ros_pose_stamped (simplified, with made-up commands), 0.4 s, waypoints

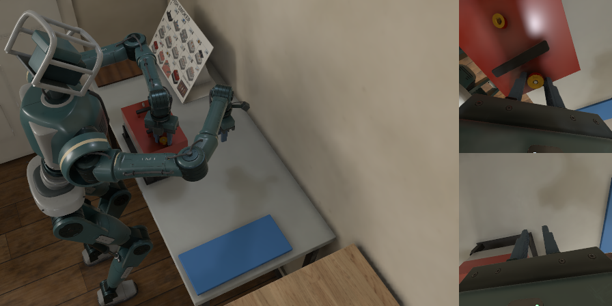R 522 -175 996, 0 0 -100, -1 -100 0, 28. L 327 -91 979, 0 0 -100, 75 -66 0, 37. Base. Camera -24 -1195 2319, 31 55 -78, 89 -46 3
right_pose: {position: {x: 0.5216, y: -0.1754, z: 0.9959}, orientation: {x: -1.000, y: 0.004, z: -0.001, w: 0.002}}
right_gripper: {position: 0.0278}
left_pose: {position: {x: 0.3269, y: -0.0907, z: 0.9787}, orientation: {x: -0.912, y: -0.411, z: 0.001, w: 0.002}}
left_gripper: {position: 0.0367}
base: {forward: 0.0000, left: 0.0000, turn_left: 0.000}

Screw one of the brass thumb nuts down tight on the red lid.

left_pose: {position: {x: 0.3269, y: -0.0907, z: 0.9785}, orientation: {x: -0.912, y: -0.411, z: 0.001, w: 0.002}}
left_gripper: {position: 0.0000}
base: {forward: 0.0001, left: 0.0000, turn_left: 0.000}
